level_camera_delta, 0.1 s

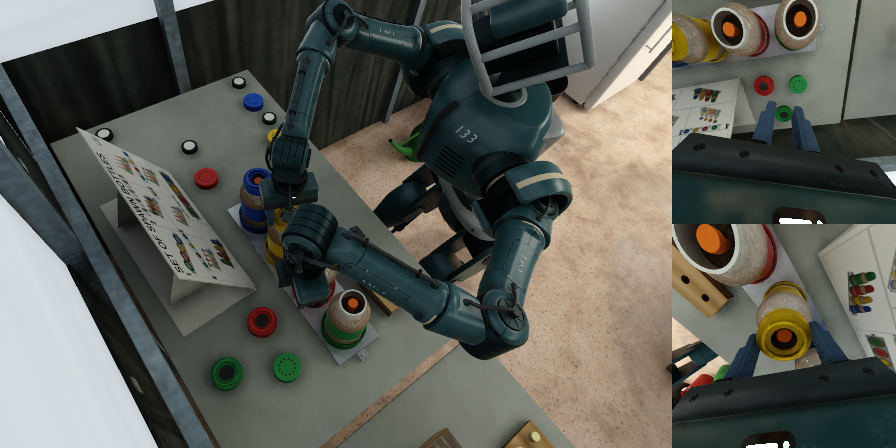R -8 825 516, 0 100 0, -96 0 -28, 66. L 26 713 293, 0 100 0, 29 0 -96, 23. Base. Camera 996, 10 85 52, 99 -12 0

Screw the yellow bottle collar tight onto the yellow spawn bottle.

R500507501501513500515 L499501500500500500500 B500500500
